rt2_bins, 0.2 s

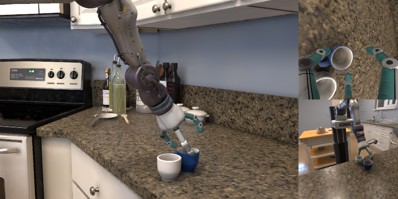R 606 -12 81, 62 -2 -79, 38 -87 31, 82, tips 0 -47 123, 42 24 123, -41 24 123. Camera 108 -636 306, 51 85 -14, 86 -52 0

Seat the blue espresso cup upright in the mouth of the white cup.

0 134 128 118 128 128 128 114 128 130 128 122 124 128 133 125 128
